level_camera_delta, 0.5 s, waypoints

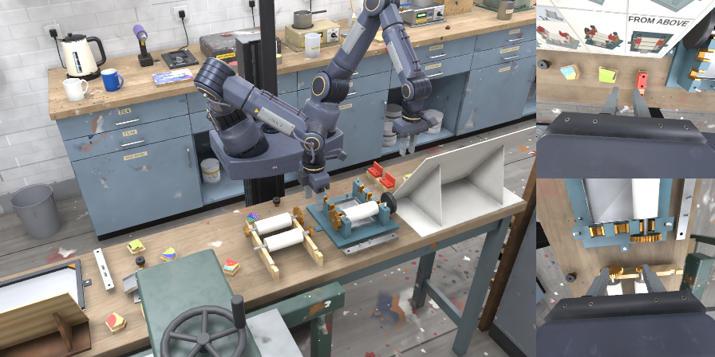R 101 843 1096, 1 100 0, 38 0 -93, 59. L 433 807 1310, 0 100 0, -93 0 -37, 24. Base. Camera 964, -3 57 82, 100 5 0

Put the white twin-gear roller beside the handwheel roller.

R371519491500499501500 L500500500500500500500 B500500500
